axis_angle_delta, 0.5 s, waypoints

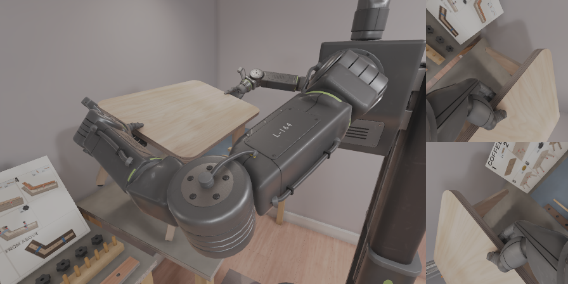R 557 -263 390, 9 99 6, 57 0 -82, 11, tips 16 30 103, 18 55 106, 4 52 105, -10 49 102, -23 48 91. L 554 256 391, 10 -99 6, -57 -1 82, 11, tips 16 -31 103, 17 -56 106, 4 -53 106, -11 -50 102, -23 -48 91. Base. Camera 72 670 605, 47 -79 -39, -86 -51 -1

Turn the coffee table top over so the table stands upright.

right position: 4.3 -0.2 0.1; rotation: 0.10 0.97 -0.21 16.9; gripper: 0.0; thumb: 0.3 3.6 -2.4; index: -0.2 -3.0 -1.4; middle: 0.0 -1.4 -0.6; ring: 0.1 -0.7 -0.2; little: 0.0 0.0 0.0
left position: 4.3 -0.1 0.0; rotation: -0.15 0.96 0.22 16.2; gripper: 0.0; thumb: 0.4 -3.7 -2.5; index: -0.1 3.0 -1.3; middle: 0.0 1.5 -0.8; ring: 0.1 0.6 -0.2; little: 0.0 0.0 0.0
